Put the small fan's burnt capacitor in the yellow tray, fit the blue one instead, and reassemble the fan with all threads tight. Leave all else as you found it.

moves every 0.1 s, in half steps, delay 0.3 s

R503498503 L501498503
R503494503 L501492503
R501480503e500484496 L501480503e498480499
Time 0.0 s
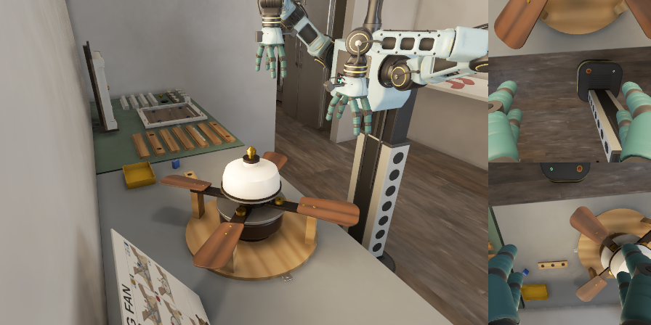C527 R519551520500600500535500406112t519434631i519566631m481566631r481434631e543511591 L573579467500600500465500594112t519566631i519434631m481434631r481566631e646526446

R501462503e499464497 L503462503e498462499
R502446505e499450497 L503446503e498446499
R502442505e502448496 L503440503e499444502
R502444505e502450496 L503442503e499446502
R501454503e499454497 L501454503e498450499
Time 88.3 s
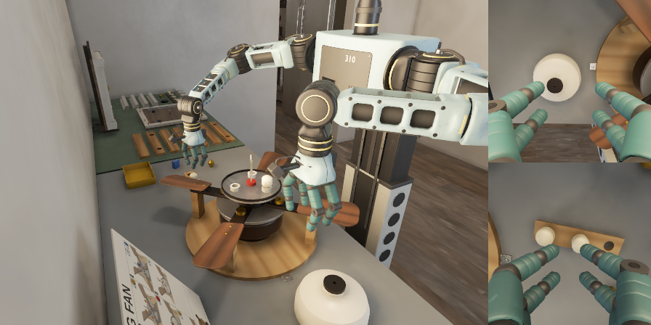C527 R451633514499600500440500580022t519481631i519519631m481519631r481481631e495549570 L530593377500600500457500590055t519536631i519465631m481465631r481536630e603539356

R584424404499530497500
R584424404499530497500
R583426406501530498500
R584426404501530498500
R584424404501530498500
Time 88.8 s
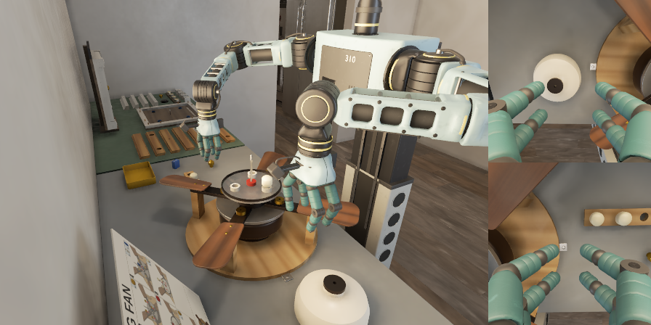C527 R469616492499600500461500592022t519481631i519519631m481519631r481481631e491545565 L530593377500600500457500590055t519536631i519465631m481465631r481536630e603539356

R583424406499530497500e473474406
R583424406498530499500
R582424408498530499500
R583426406498530499500
R583428406499530497500
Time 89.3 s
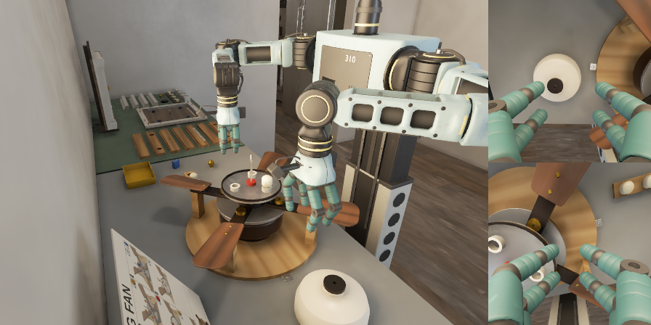C527 R489597468500600500486500599022t519481631i519519631m481519631r481481631e483540542 L530593377500600500457500590055t519536631i519465631m481465631r481536630e603539356

R581458410501530498500
R576504416498528499500
R557554438498522499500
R533586467
R511598490
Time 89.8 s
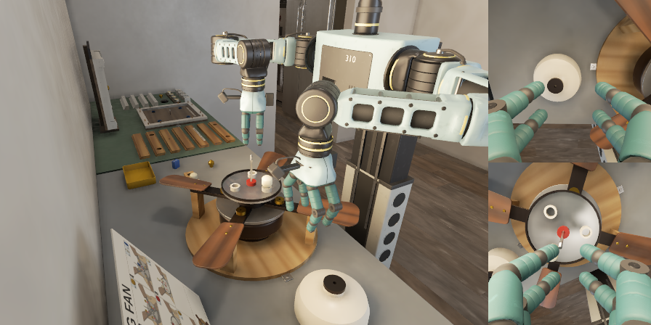C527 R507583446500600501510499599022t519481631i519519631m481519631r481481631e484535516 L530593377500600500457500590055t519536631i519465631m481465631r481536630e603539356

R502600501
R500586504497500501500
R500566504
R500548504
R500536504
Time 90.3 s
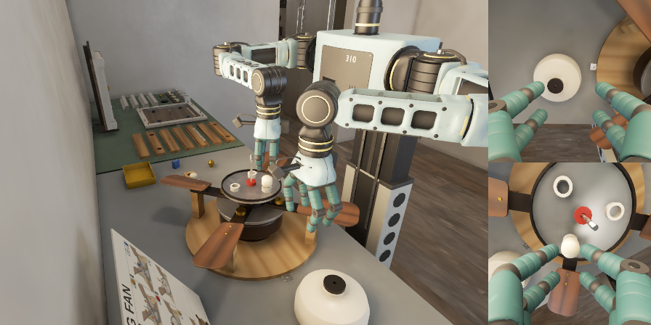C527 R513600439501600501518499598022t519481631i519519631m481519631r481481631e485542511 L530593377500600500457500590055t519536631i519465631m481465631r481536630e603539356

R500524504
hold
hold
hold
hold
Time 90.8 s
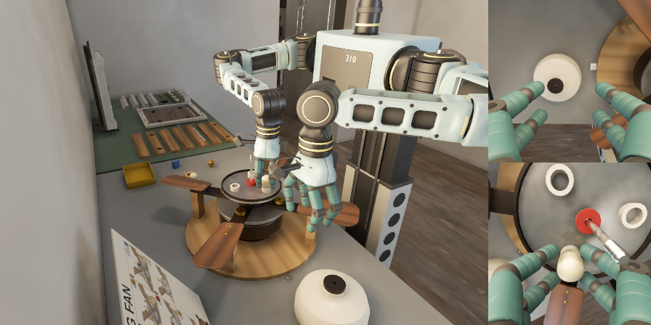C527 R513611440500600500518500598022t519481631i519519631m481519631r481481631e486547511 L530593377500600500457500590055t519536631i519465631m481465631r481536630e603539356

Rt500504500i500496500m500496500r500505500
hold
R503500503t500504500m500496500r500505500
Rt500504500i500496500m500496500r500505500
Rt500504500i500496500m500496500r500505500
Rt500504500i500496500m500496500r500505500
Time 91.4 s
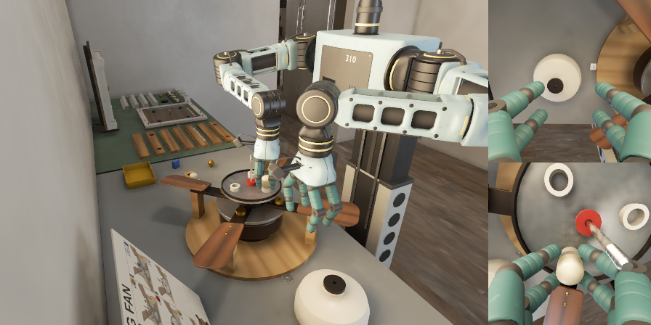C527 R513612440500600500518500598015t519485631i519516631m481516631r481485631e486548511 L530593377500600500457500590055t519536631i519465631m481465631r481536630e603539356

Rt500504500i500496500m500496500r500499500
Rt500504500i500496500m500498500r500499499
Rt500505500i500496500m500501500r500499500
R501498503t500505500i500495500m500501500
R501496503t500506500i500495500
R501492503i500495500
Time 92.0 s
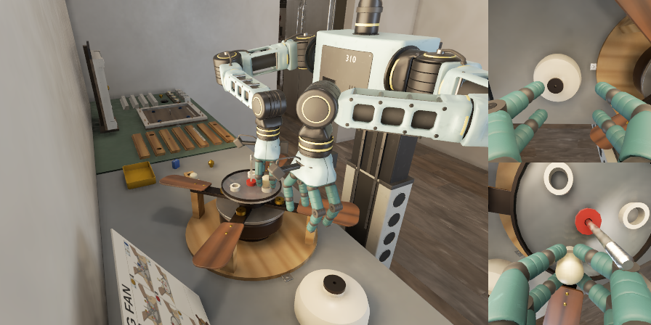C527 R513612440500600500518500598006t519490631i519511631m481512631r481487631e486548511 L530593377500600500457500590055t519536631i519465631m481465631r481536630e603539356

R503488503t500506497i500491496m500491497r500509497
R503486503t500516490i500476486m500475487r500525487
R503486503t500524483i500465473m500463475r500537475
R501482503t499527481i500462468m500462471r500538471
R501462503t499524485i500464473m500470478r500531477
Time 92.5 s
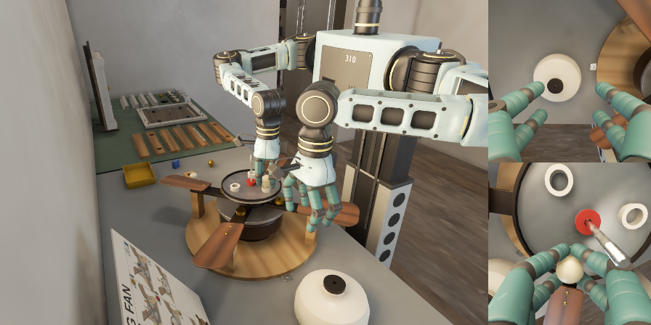C527 R513611440500600500518500598000t519494632i519508632m481513631r481487631e485547511 L530593377500600500457500591055t519536631i519465631m481465631r481536630e603539356

R499440502t498518490i500471481m500477486r500524485
R499416502
R500402504t498520487i500468477m500474482r500528481
R494390513t499523485i500465473m500470478r500531478
R484388526t499525483i500462469m500468475r500534474
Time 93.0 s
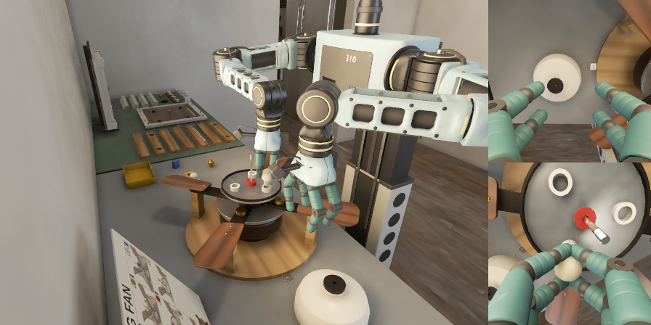C527 R513604440500600500518500598000t520497630i519506631m481505628r481494629e485544511 L530593377500600500457500590055t519536631i519465631m481465631r481536630e603539356

R460422554
R437470584t498525483
R423518601e485510614
R420548606e493518620
R420562606
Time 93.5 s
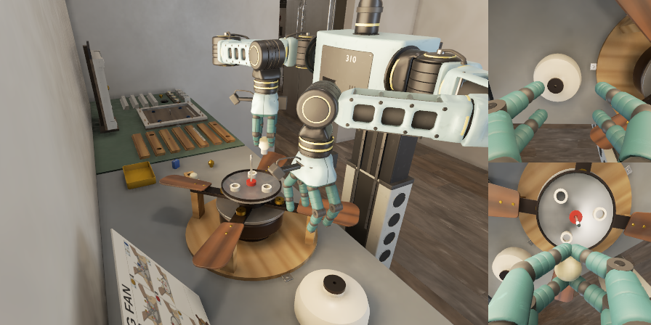C527 R510582444500600499518501598000t520497630i519506631m481504628r481494629e484534516 L530593377500600500457500590055t519536631i519465631m481465631r481536630e603539356

R424566604
R424566604
R424568604
R422568603
R422566603
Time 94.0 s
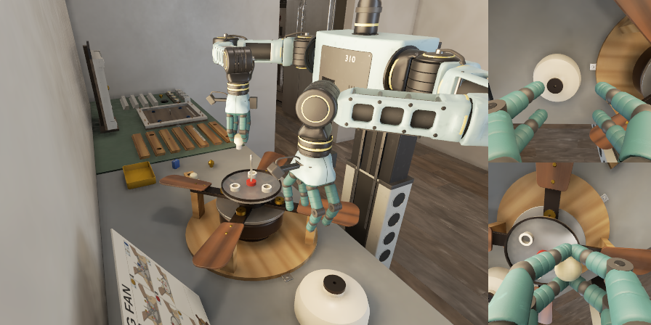C527 R490593469500600499518501598000t520497630i519506631m481504628r481494629e484540548 L530593377500600500457500591055t519536631i519465631m481465631r481536630e603539356

R422566603
R425566602
R423566601
R423564601
R423564601
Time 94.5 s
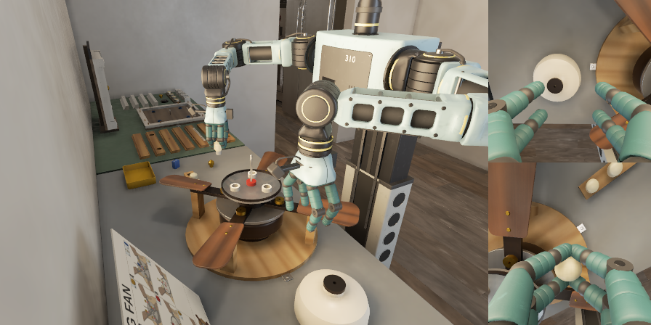C527 R474607490501600499518500598000t520497630i519506631m481504628r481494629e491544564 L530593377500600500457500590055t519536631i519465631m481465631r481536630e603539356

R423566601
R423566601
R424568599e502510501
R430576591e495512491
R440584578
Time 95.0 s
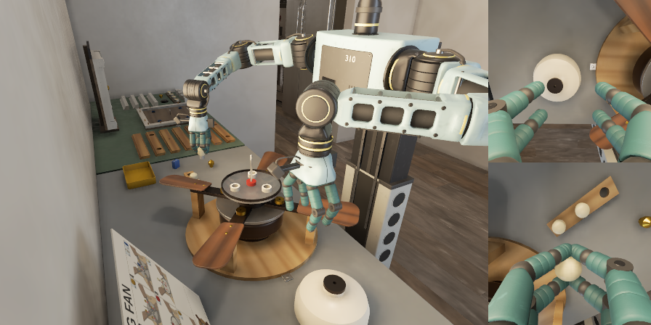C527 R454624515501600500518500598000t520497630i519506631m481504628r481494629e498547575 L530593377500600500457500590055t519536631i519465631m481465631r481536630e603539356

R461582551
R482570525
R497544505
hold
hold
